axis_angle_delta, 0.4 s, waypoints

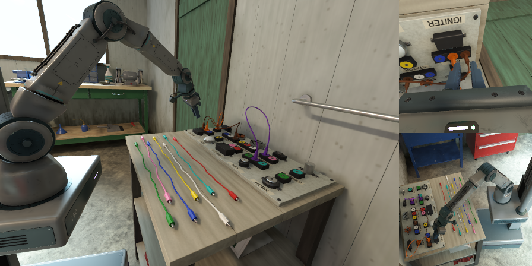R 605 387 111, 43 28 -86, -28 94 17, 18. Base. Camera 386 -521 318, 24 92 -31, 97 -23 7

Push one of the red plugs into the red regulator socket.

position: -2.8 -2.4 0.5; rotation: 0.31 0.73 -0.61 26.2
base: 0.0 0.0 0.0
